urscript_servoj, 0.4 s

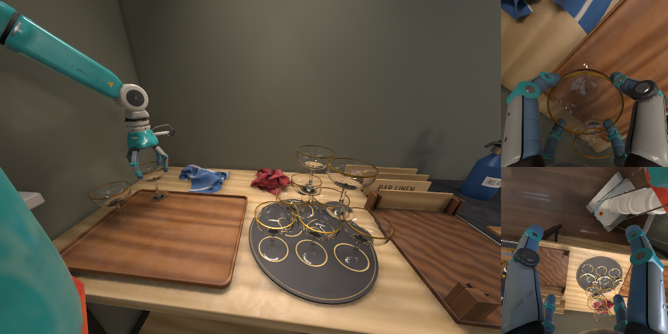R joints 96 58 -56 123 116 -101 0, 318 -161 439, 0 0 -100, 0 100 0, 126, tips 0 -73 123, 72 0 123, 0 72 123, -72 0 123. L joints 20 103 -56 93 -77 53 -57, 294 638 146, 1 1 -100, 61 -79 0, 85, tips 0 51 124, 48 0 124, 0 -48 124, -48 0 123. Torso joints 573. Head 42 25. Camera 144 62 381, 67 61 -42, 67 -74 0
servoj([1.6685, 1.0125, -0.9788, 2.1432, 2.0245, -1.7643, 0.0000]) # right
rq_move(0) # right
set_thumb([0.000, -0.073, 0.123]) # right
set_index([0.072, 0.000, 0.123]) # right
set_middle([0.000, 0.072, 0.123]) # right
set_ring([-0.072, 0.000, 0.123]) # right
servoj([0.3477, 1.7944, -0.9825, 1.6250, -1.3364, 0.9244, -0.9890]) # left
rq_move(83) # left
set_thumb([0.000, 0.051, 0.124]) # left
set_index([0.048, 0.000, 0.124]) # left
set_middle([0.000, -0.048, 0.124]) # left
set_ring([-0.048, 0.000, 0.123]) # left
set_torso([0.573])
set_head([0.7317, 0.4360])

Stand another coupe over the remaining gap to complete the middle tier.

servoj([0.4702, 1.8003, -0.8967, 1.8124, -1.4221, 1.0914, -0.6462]) # left
rq_move(113) # left
set_thumb([0.000, 0.043, 0.123]) # left
set_index([0.034, 0.000, 0.123]) # left
set_middle([0.000, -0.034, 0.123]) # left
set_ring([-0.035, 0.000, 0.122]) # left
